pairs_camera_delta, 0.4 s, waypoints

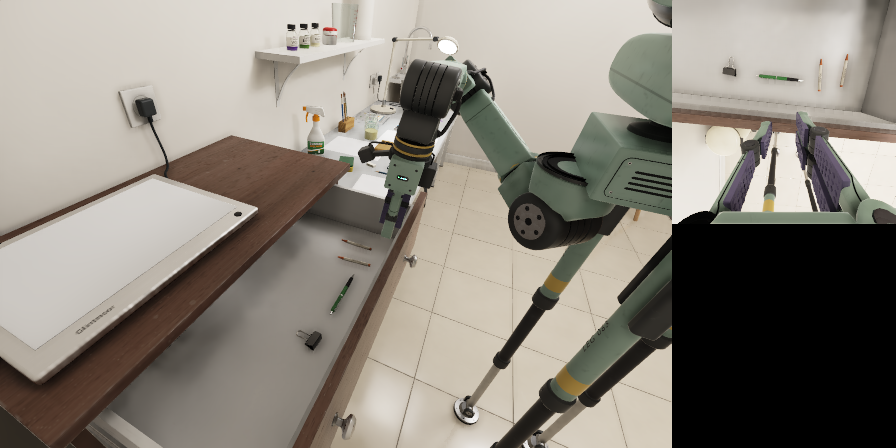R 104 -2 586, -12 78 62, 33 -55 76, 30. Camera 566, 4 -81 -59

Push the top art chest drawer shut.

position x=+39 y=+65 z=-68 rotation rx=+0.4 ry=-0.9 rz=+1.3
